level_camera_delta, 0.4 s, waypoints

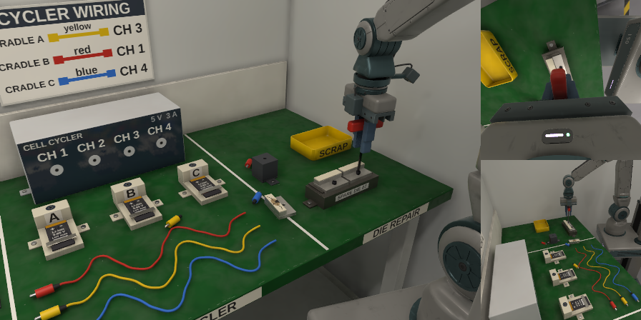R 254 376 759, 0 100 1, 33 1 -94, 17. Camera 489, -1 47 88, 100 2 0

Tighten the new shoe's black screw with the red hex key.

R502500499500398499483
